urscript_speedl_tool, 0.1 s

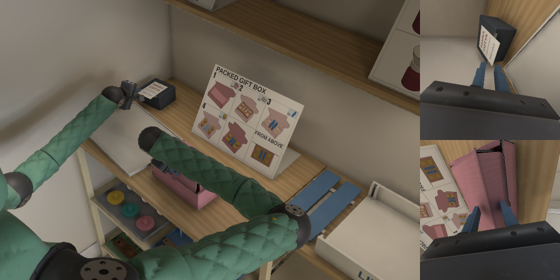R -98 1097 1151, 37 86 36, -61 51 -61, 45. L -307 1108 1605, 29 48 83, -30 87 -40, 20. Base. Camera 1225, 0 65 76, 100 0 0

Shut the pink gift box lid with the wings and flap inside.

speedl(in_tool([-0.002, -0.032, -0.022, -0.29, -0.02, 0.01]), a=5) # right
rq_move(153) # right
speedl(in_tool([0.000, 0.000, 0.000, 0.00, 0.00, 0.00]), a=5) # left
rq_move(208) # left
set_base([0.000, 0.000, 0.00])
